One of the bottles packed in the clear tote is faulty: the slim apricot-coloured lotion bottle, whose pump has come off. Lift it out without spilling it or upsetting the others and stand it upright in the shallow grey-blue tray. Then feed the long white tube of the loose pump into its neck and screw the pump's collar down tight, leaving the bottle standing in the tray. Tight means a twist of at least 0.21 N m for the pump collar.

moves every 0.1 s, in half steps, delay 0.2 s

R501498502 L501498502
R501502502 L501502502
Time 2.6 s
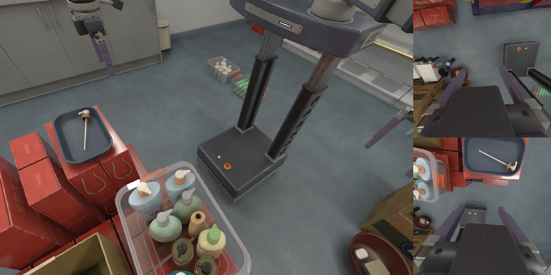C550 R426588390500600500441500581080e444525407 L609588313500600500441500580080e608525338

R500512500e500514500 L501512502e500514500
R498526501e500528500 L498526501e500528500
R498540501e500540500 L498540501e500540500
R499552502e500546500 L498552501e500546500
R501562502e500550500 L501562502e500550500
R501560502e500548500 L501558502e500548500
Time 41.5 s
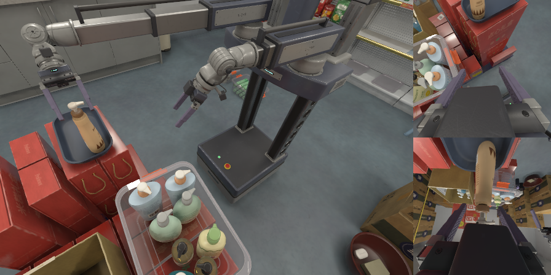C550 R406611360546562436581500558079e399572412 L479623375444582489481500598080e536572395

hold
hold
R500494500 L500494500
R500482500e501484502 L500482500e500484500
R500464500e501468502 L502466499e500468500
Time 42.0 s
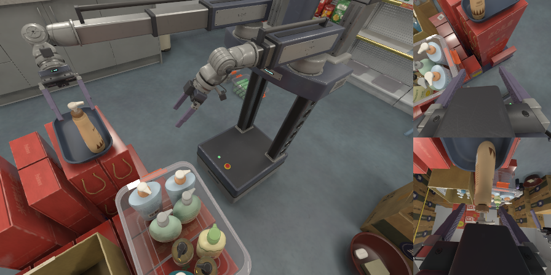C550 R406611360545562437581500558080e399572412 L479623375444582489481500598080e536572395

R502448501e501456504 L502450501e504456501
R502438501e500452506 L502438501e507452502
R502436501e499452504 L501436502e507452502
R500438500e499452504 L502438499e506452500
R502442499e501452502 L502442499e502452499
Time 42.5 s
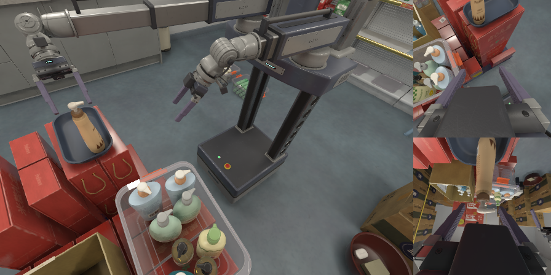C550 R406603360546562436581500558080e399564412 L479615375443581489481500598080e536564395

R502444499e501452502 L502442499e500452500
R502450501e502452499 L500448500e496452499
R501464502e503460497 L500462500e491460498
hold
hold
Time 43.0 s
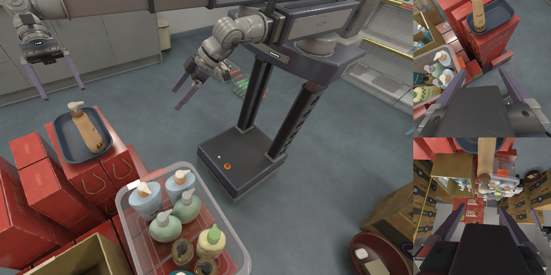C550 R406590360546561436581500558080e399551412 L479602375443581489481500598080e537551395

R502500499
hold
hold
R502500499496492509500
R502506499491482521500
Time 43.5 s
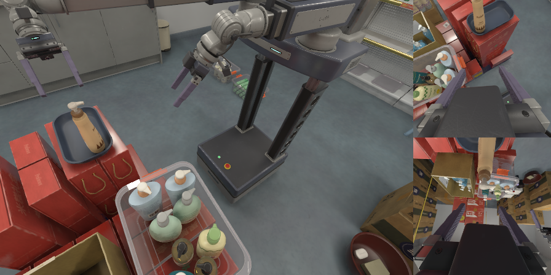C550 R406588360545562437581500558080e399549412 L479600375444582489481500598080e536549395

R502514499487468535500
R504518501483458544500
R504522501481448551500
R504522501480442555500
R504524499478438556500
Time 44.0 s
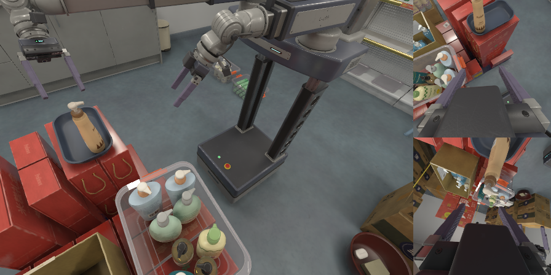C550 R406591360544568441562525574080e400549410 L479600375444582489481500598080e536549395

R504524499478436556500
R504522499479434553500
R502522501481430553500
R502522501482430550500
R502520501482430548500
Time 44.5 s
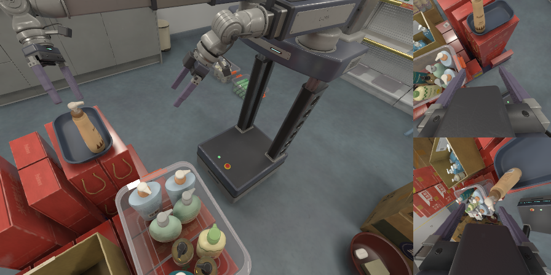C550 R407597359539577450497555583080e403549405 L479600375444582489481500598080e536549395

R502518501483428546500
R502518501483426546500
R501518502485426543500
R501516502487424543500
R501514502488422540500
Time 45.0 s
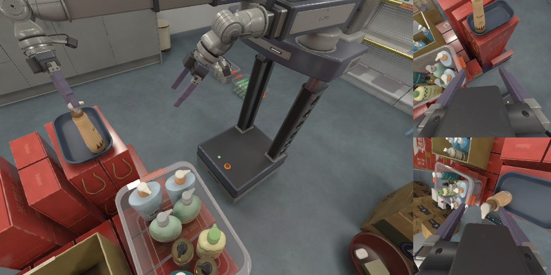C550 R407603360533586461431550552080e407549399 L479600375444582489481500598080e536549395

R502514499488420539500
R500512500489422536500
R501512502490422534500
R501512502492420533500
R501510502494418533500
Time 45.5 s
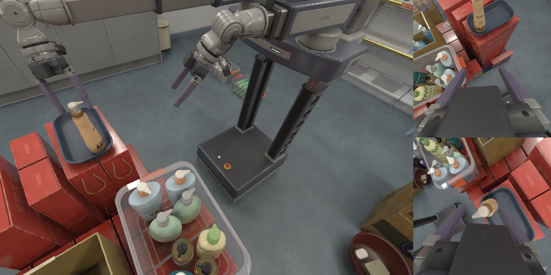C550 R407607360526592471403524489080e411549393 L479600375444582489481500598080e536549395

R499508502496418530500
R499508502497416528500
R499506502497416526500
R501506502498416523500
R499504502500416523500
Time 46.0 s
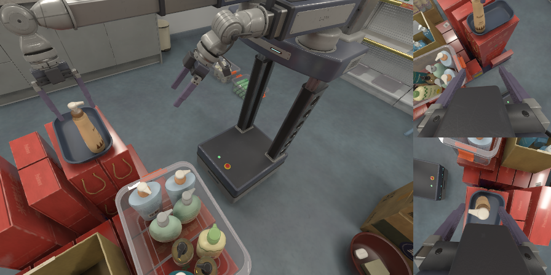C550 R407610360517597483432499427080e415549387 L479600375444582489481500598080e536549395

R499504502502414522500
R497502503503414520500
R499502502505416517500
R496500501506422515500
R498500501506428513500
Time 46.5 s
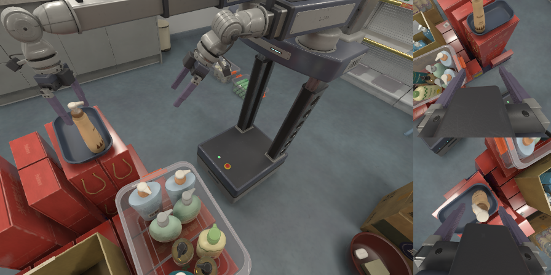C550 R406611360508599493499493400080e420549382 L479600375444582489481500598080e536549395

R499498502505444509500
R501498502504458507500
R499498502503478503500
R500498500501492502500
hold
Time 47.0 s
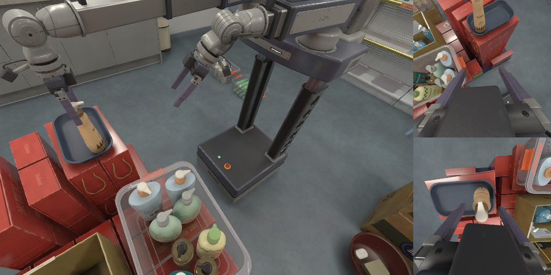C550 R405611361500600500548500412080e423549378 L479600375444582489481500598080e536549395

hold
R501498502500500500460
R501498502500500500460
R501498502500500500460
R502498499500500500460
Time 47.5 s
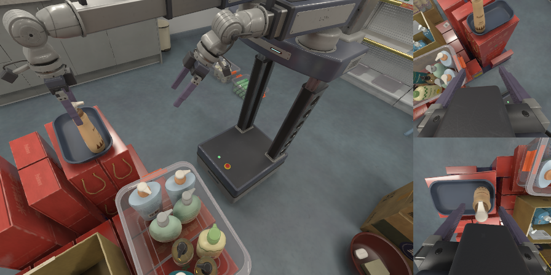C550 R405611361500600500549500413078e424549378 L479600375444582489481500598080e536549395

R502498499500500500460
R502498499500500500460
R501498502500500500460
R501498502500500500462
hold
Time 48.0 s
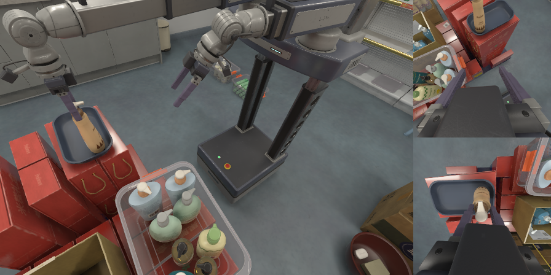C550 R405611361500600500549500413034e424549378 L479600375444582489481500598080e536549395

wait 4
R500500500 L501500502
R500502500 L501502502
hold
hold
hold
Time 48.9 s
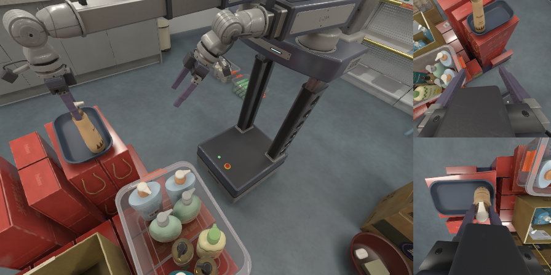C550 R405612361500600500549500413030e423549378 L479600375444582489481500598080e536549395

R500502500500544500500
R500502500500586500500
R500502500502610499500
R499500498502612499500
R500500500502614499500
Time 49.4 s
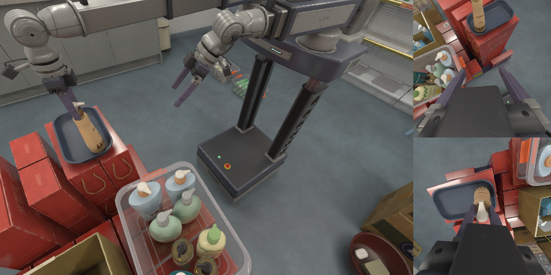C550 R405612361500600499524499403030e423549378 L479600375444582489481500598080e536549395

R500500500500616500500
R500500500500616500500
R500500500502614499500
R500500500501614498500
R500500500499614498500
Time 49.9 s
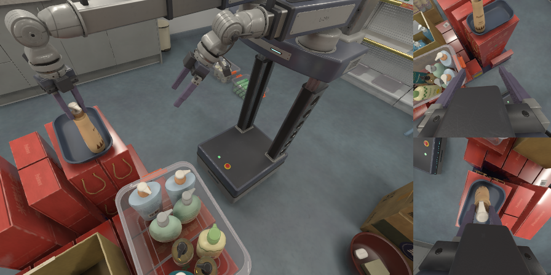C550 R405612361499600499434499425030e424549378 L479600375444582489481500598080e536549395

R502500499500614500500
R502500499502614499500
R500500500499614498500
R500500500499612498500
R502498499499614498500
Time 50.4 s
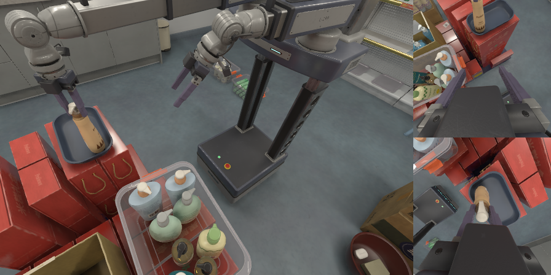C550 R405612361499600500401499512030e424549378 L479600375444582489481500598080e536549395

R502498499500614500500
R502498499500614500500
R502498499499614498500
R500498500499614498500
R500498500500608500540
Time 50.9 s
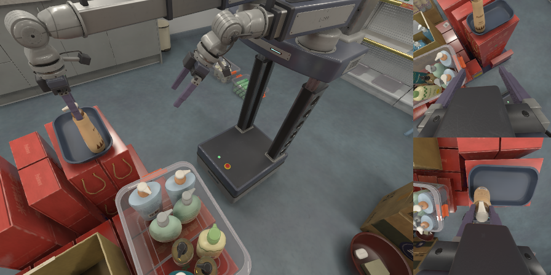C550 R405612361499600500454500589030e424549378 L479601375444582489481500598080e536549395

R502498499500570500540
R502498499500532500540
R500498500498508501540
R500498500498502501540
R501498502500500500540
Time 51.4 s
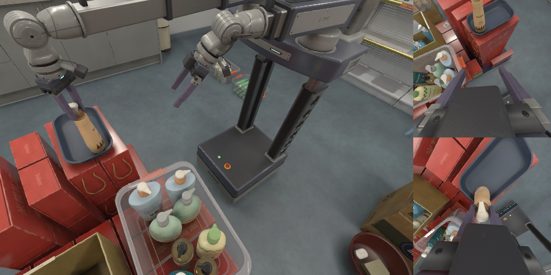C550 R405612361500600500521500598030e424549378 L479601375444582489481500598080e536549395

R502496501500500500533
hold
hold
hold
R500498500500492500500
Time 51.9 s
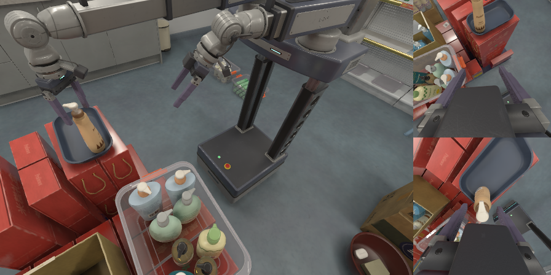C550 R405612361500600500522500598074e424549378 L479601375444582489481500598080e536549395

R500498500500458500500
R500498500500420500500
R501498502500398500500
R501498502500394500500
R502498501500392500500
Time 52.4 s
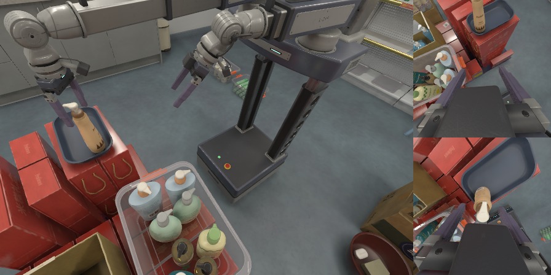C550 R405612361500600500495500600080e424549378 L479601375444582489481500598080e536549395

R502498501500392500500
R502498499500392500500
R500498500500394500500
R500498500500394500500
R501498502500392500500
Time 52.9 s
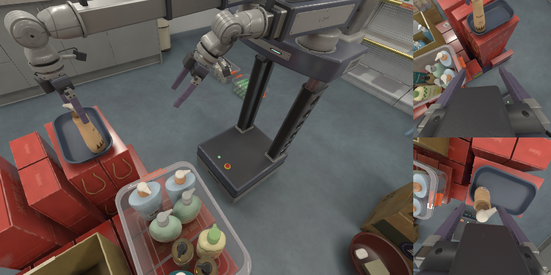C550 R405612361500600500417500556080e424549378 L479601375444582489481500598080e536549395

R501498502500392500500
R501498502501392502500
R500498500501392502500
R502498499500392500500
R502498501500392500500
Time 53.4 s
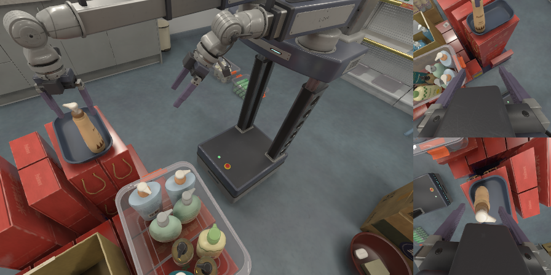C550 R405612361500600500405500469080e423549378 L479601375444582489481500598080e536549395

R501498502500398500500
R501498502500434500500
R500498500500472500500
hold
R500498500500500500460
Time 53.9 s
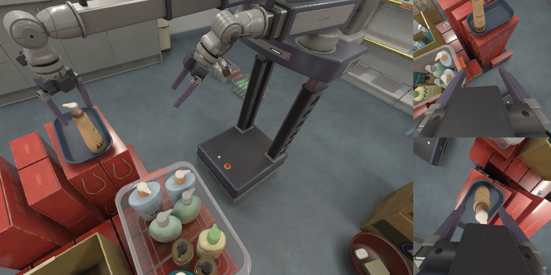C550 R405612361500600500459500409080e423549378 L479601375444582489481500598080e536549395

R502498501500500500460
R502498501500500500460
hold
R500498500500500500460
R500498500500500500460
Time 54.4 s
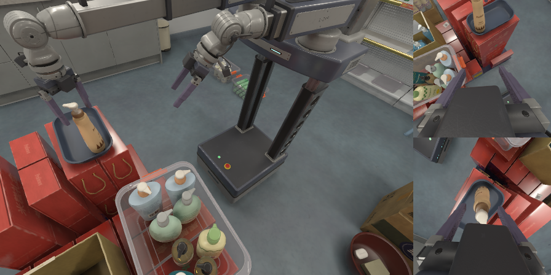C550 R405612361500600500462500408071e424549378 L479601375444582489481500598080e536549395

R500498500500500500460
R501498502500500500460
R501498502500500500460
hold
hold
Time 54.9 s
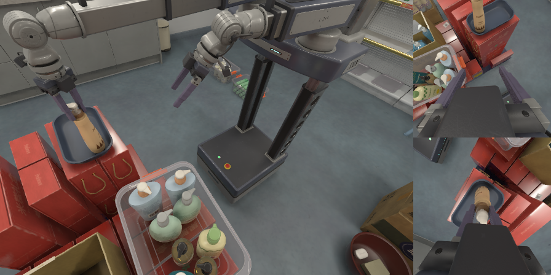C550 R405612361500600500462500408031e423549378 L479601375444582489481500598080e536549395

hold
hold
R502500499 L502500501
R502502499 L502502501
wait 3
R500502500500544500500
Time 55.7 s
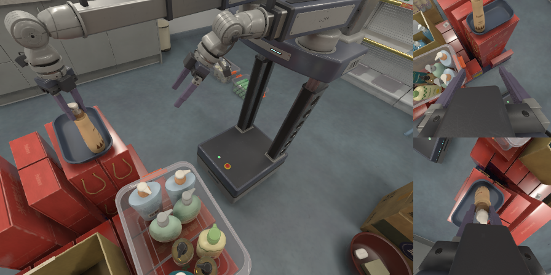C550 R405612361500600500462500408031e423550378 L479601376444582489481500598080e536550395

R500502500500586500500
R500502500500610500500
R499500498499614498500
R499500498499614498500 L498500499
R499500498499614498500
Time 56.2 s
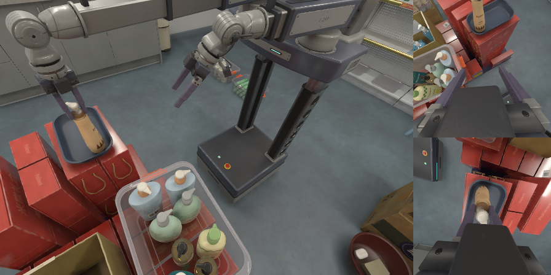C550 R405612361499600500425499434031e424550378 L479601375444582489481500598080e536550395

R500500500500614500500
R500500500500616500500
R499500498499614498500
R499500498499614498500
R500500500500614500500
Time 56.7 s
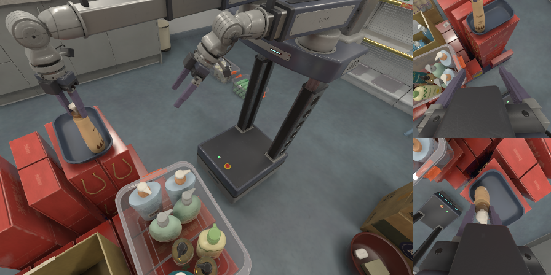C550 R405612361499600500403499525031e424550378 L479601375444582489481500598080e536550395

R500500500500614500500
R500500500500614500500
R500500500500614500500
R500498500500614500500
R500498500500616500500
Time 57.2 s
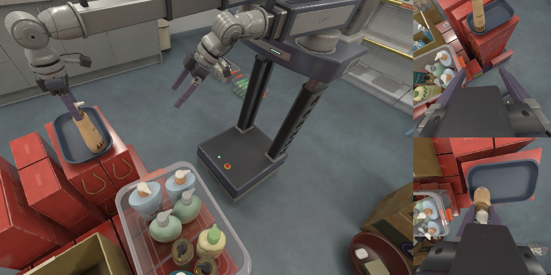C550 R405612361500600500466500594031e424550378 L479601375444582489481500598080e536550395

R500498500500614500500
R500498500500614500500
R500498500500614500500
R500498500500608500540
R500498500500572500540
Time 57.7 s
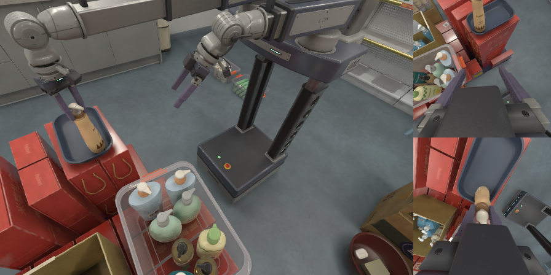C550 R405612361500600500558500581031e423550378 L479601375444582489481500598080e536550395

R500498500500532500540
R500498500500506500540
R502498499500500500540
hold
hold
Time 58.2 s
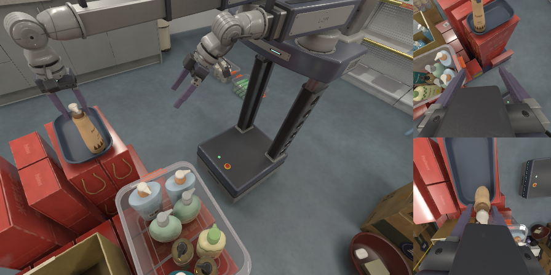C550 R405613361500600500591500542049e423550378 L479601375444582489481500598080e536550395

R501498502
hold
hold
L498498501500502500500
R502496499492500494500 L484500496501508498500
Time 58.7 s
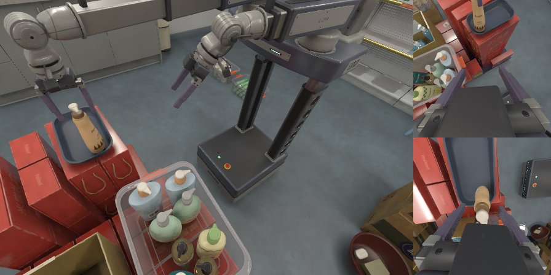C550 R405613361500600500590500543080e423550378 L479601375444582489481500598080e536550395

R504496499486502485500 L464502489505514497500
R504490499477502475500 L439504481507524496500
R505482497466500468500 L419504476509534495500
R505468497457500462500 L403500470510542497500
R507452496452500461500 L392494469511548501500
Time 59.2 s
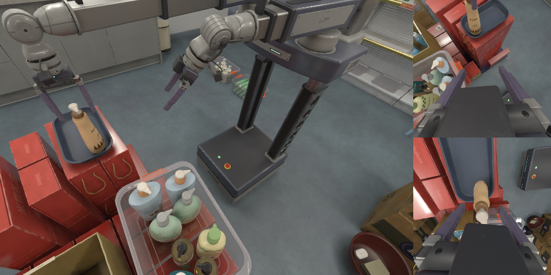C550 R406612360512599489590494542080e419550382 L471602373445583499493497600080e529550389

R505436495448498462500 L388486468512552507500
R505422495445498465500 L388478468513554511500
R503410497444498468500 L390472467512554515500
R505398497442498470500 L394466466512554520500
R503388497441496472500 L394458468511554526500
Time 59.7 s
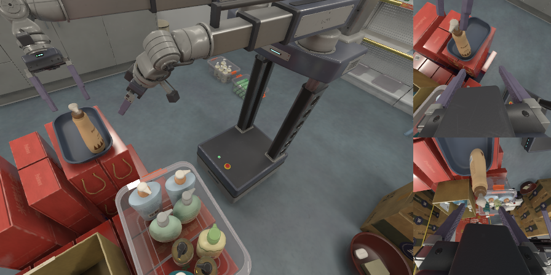C550 R407598359540577450586486548080e404550402 L443600365448580530535488593080e500550363

R502382499439496475500 L399454469510552528500
R500384500442496478500 L405454472510548530500
R501390502448496483500 L416454473510544528500
R502412501459496486500 L437462480507534525500
R502432501470498489500 L455470487505524519500
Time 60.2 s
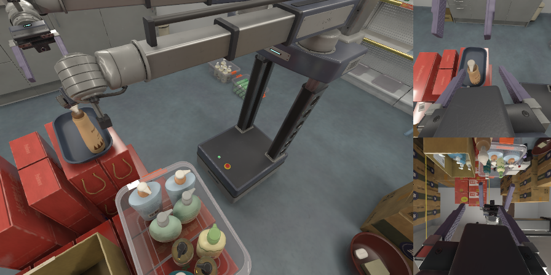C550 R406572358554535424583494556080e396550417 L417590357452564560574493567080e470550337

R504458501484500494500 L478482496
R504480501493500498500 L493490498501504504500
hold
L502496501
hold
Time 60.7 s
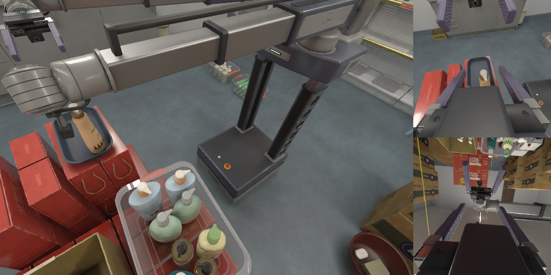C550 R407561359557517419582500558080e394550421 L409586354455557569584500555080e458550327

hold
hold
R504496501
L504496501
R504496501
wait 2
R502500501 L502498501
R502506501e500510500 L502506501e500510500
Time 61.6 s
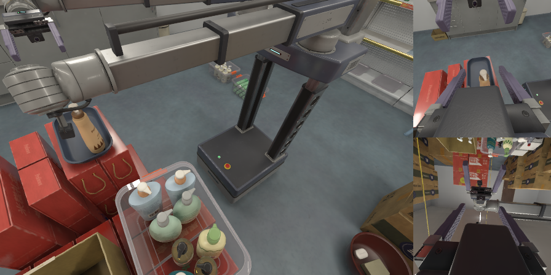C550 R407561358557517420582500558080e394550420 L409586354455557568584500555080e458550327

R502518501e500522500 L501518502e500522500
R502532501e500536500 L501532502e500536500
R502542501e500544500 L501542502e499544502
R502552501e499548498 L502552501e499548502
R502556501e499548498 L502558501e497548505
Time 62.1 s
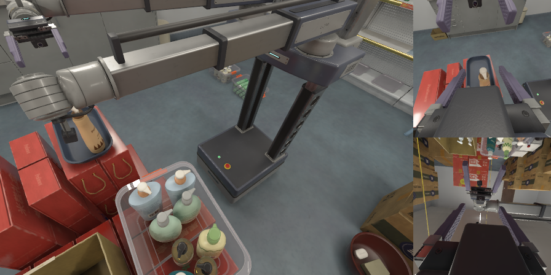C550 R407566358557518420582500558080e394553420 L409591355455557568584500555080e458553327

R502554501e499548498 L502556501e499548502
R502552501e499548498 L502552501e499548502
R502550501e499548498 L502550501e500548500
R502548501e499548498 L502548501e500548500
R502550501e499548498 L502552501e500548500
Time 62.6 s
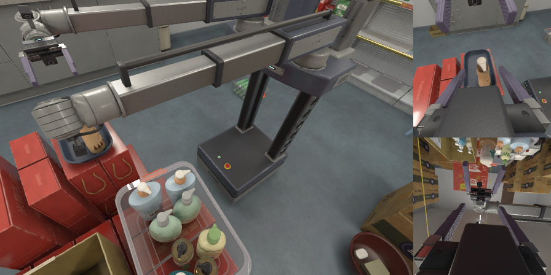C550 R407579359557519420582500558080e394566420 L409604355456559568584500555080e457566327

R502550501e499548498 L502550499e500548500
R502550501e499548498 L502550499e500548500
R502550501e499548498 L502550499e500548500
R502550501e498548499 L502552501e501548502
R502550501e498548499 L502550501e501548502
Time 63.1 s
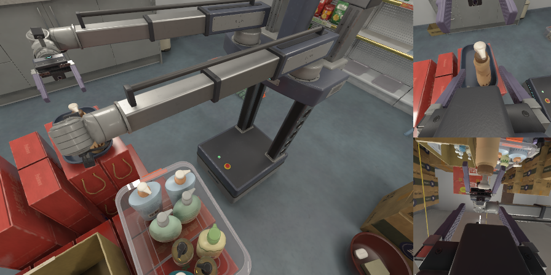C550 R407592358557519420582500558080e394578420 L409617355456559568584500555080e457578327

R502550501e498548499 L502550501e501548502
R502548499e498548499 L502548501e500548500
R502546499e498548499 L502548501e500548500
R502542501e498548501 L502544501e501548498
R501534502e498546501 L502536501e501546496
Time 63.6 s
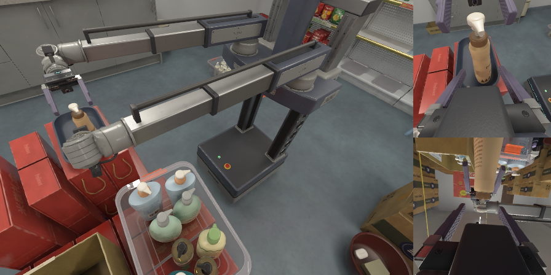C550 R407604358557519420582500558080e394591420 L409629355455559568584500555080e457591327

R501522502e498530501 L502522499e501530498
Re498514501 L502508501e499514498
Le500502500
hold
hold
